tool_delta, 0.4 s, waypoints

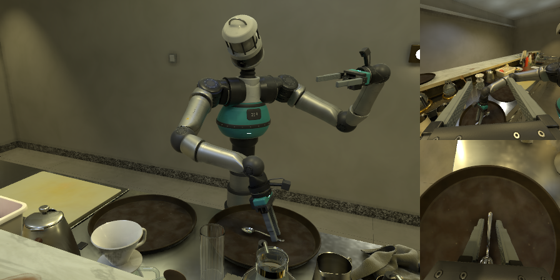R 209 607 922, 33 93 -15, -40 0 -92, 27. L 391 159 1119, -91 7 -42, -42 -5 90, 80. Camera 629, 0 31 95, 100 -1 0

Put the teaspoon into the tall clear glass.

R499500503500500500500
